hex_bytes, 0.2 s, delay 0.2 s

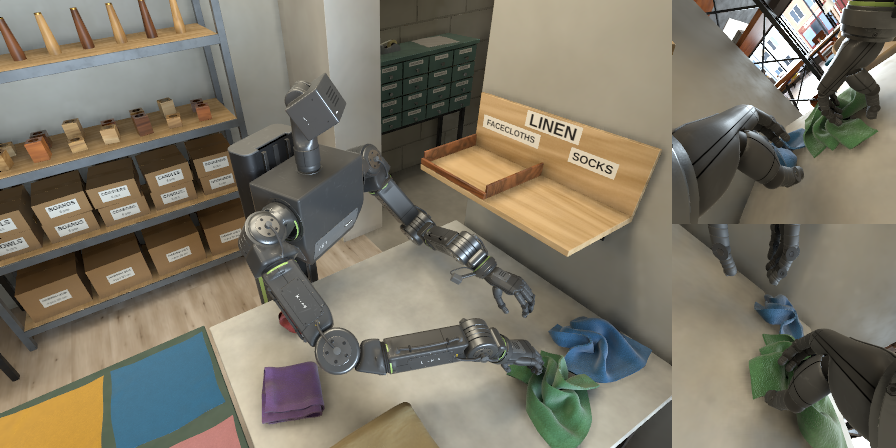R 369 866 581, 21 98 4, 96 -21 18, 36, tips 13 15 104, 18 64 105, 3 64 105, -11 65 102, -24 66 92. L 392 806 695, 32 90 -30, -66 44 62, 36, tips 13 -15 104, 17 -64 105, 4 -64 105, -11 -64 102, -23 -66 92. Base. Camera 907, -4 58 81, 100 8 0

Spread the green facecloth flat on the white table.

8037FD81D7F38107BB7978008008008008008008008008008008008008008008008008008008008008008DB800800800800800800800800800800800800800800800800800800
